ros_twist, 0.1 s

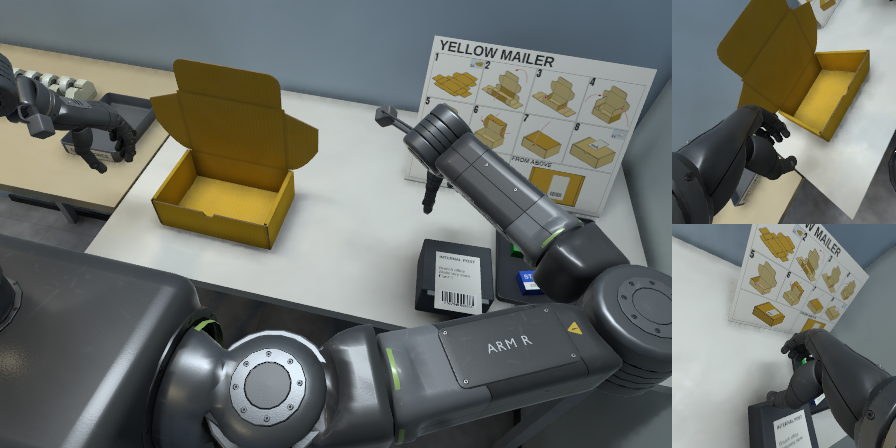R 503 -362 139, 0 1 -100, 87 -50 0, 66, tips 15 6 124, 21 87 126, 4 87 125, -13 88 122, -28 90 109. L 414 217 158, 0 0 -100, -86 52 0, 31, tips 14 -24 124, 21 -69 125, 4 -69 125, -12 -70 122, -28 -73 109. Base. Camera -76 -289 712, 62 13 -77, 23 -97 3

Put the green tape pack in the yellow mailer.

right_twist: {linear: {x: 0.038, y: -0.102, z: -0.007}, angular: {x: -0.05, y: -0.02, z: -0.77}}
right_gripper: {position: 0.066}
right_thumb: {thumb_x: 0.000, thumb_y: 0.000, thumb_z: 0.000}
right_index: {index_x: 0.000, index_y: 0.000, index_z: 0.000}
right_middle: {middle_x: 0.000, middle_y: 0.000, middle_z: 0.000}
right_ring: {ring_x: 0.000, ring_y: 0.000, ring_z: 0.000}
right_little: {little_x: 0.000, little_y: 0.000, little_z: 0.000}
left_twist: {linear: {x: 0.000, y: 0.000, z: 0.000}, angular: {x: 0.00, y: 0.00, z: 0.00}}
left_gripper: {position: 0.031}
left_thumb: {thumb_x: 0.000, thumb_y: 0.000, thumb_z: 0.000}
left_index: {index_x: 0.000, index_y: 0.000, index_z: 0.000}
left_middle: {middle_x: 0.000, middle_y: 0.000, middle_z: 0.000}
left_ring: {ring_x: 0.000, ring_y: 0.000, ring_z: 0.000}
left_little: {little_x: 0.000, little_y: 0.000, little_z: 0.000}
cmd_vel: {linear: {x: 0.000, y: 0.000}, angular: {z: 0.00}}
